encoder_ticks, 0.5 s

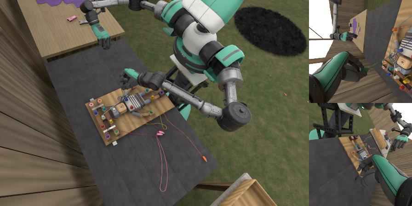R joints 75 72 -60 86 122 -95 -99, 454 -345 224, 19 8 -98, -39 92 0, 11, tips 22 31 124, 21 63 126, 5 50 120, -9 33 67, -20 34 60. L joints 105 50 -93 113 100 -37 -61, 509 12 296, 68 -21 -71, 30 95 0, 1, tips 22 -36 125, 20 -60 127, 5 -44 116, -9 -33 67, -20 -34 60. Torso joints 282. Base. Camera 671 409 928, -34 -33 -88, -83 55 12
2900,2864,1363,3027,3434,966,916,11,22,31,124,21,63,126,5,50,120,-9,33,67,-20,34,60,3246,2620,995,3332,3187,1628,1349,1,22,-36,125,20,-60,127,5,-44,116,-9,-33,67,-20,-34,60,282,0,0,2048

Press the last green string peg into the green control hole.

2900,2864,1363,3026,3433,965,916,11,22,31,124,21,63,126,5,50,120,-9,33,67,-19,34,60,3112,2649,1074,3231,3393,1554,981,0,23,-43,123,20,-53,125,5,-44,116,-9,-33,68,-19,-35,60,282,0,0,2048
